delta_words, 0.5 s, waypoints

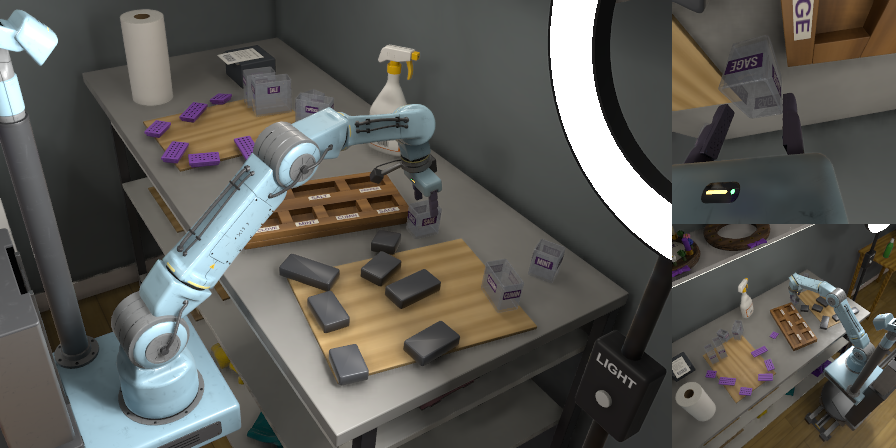R 217 855 1289, 19 98 8, -39 0 92, 61. Base. Camera 936, 2 59 81, 100 -3 0

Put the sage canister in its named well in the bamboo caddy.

R right 1 down 23 near 5 close 18
